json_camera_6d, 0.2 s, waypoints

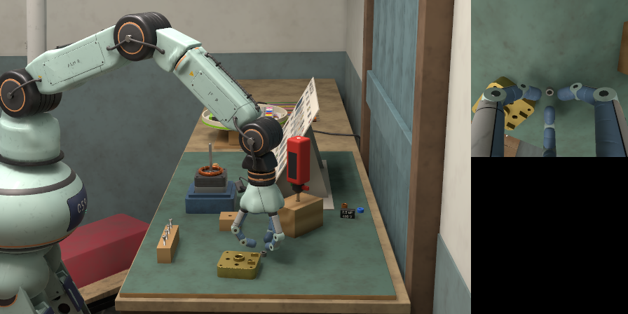R 61 196 1591, 3 96 29, 100 -4 3, 28, tips 0 -22 133, 19 11 133, -19 11 133. Base. Camera 693, -2 -96 -29
{"arm": {"position": [0.061, 0.196, 1.591], "rotation": [-0.044, -0.292, 0.955, 0.999, -0.040, 0.034], "gripper": 0.028, "thumb": [0.000, -0.022, 0.133], "index": [0.019, 0.011, 0.133], "middle": [-0.019, 0.011, 0.133]}, "base": [0.000, 0.000, 0.000]}

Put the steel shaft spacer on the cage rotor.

{"arm": {"position": [0.062, 0.212, 1.598], "rotation": [-0.044, -0.291, 0.956, 0.999, -0.041, 0.034], "gripper": 0.028, "thumb": [0.000, -0.022, 0.133], "index": [0.020, 0.011, 0.133], "middle": [-0.019, 0.011, 0.133]}, "base": [0.000, 0.000, 0.000]}
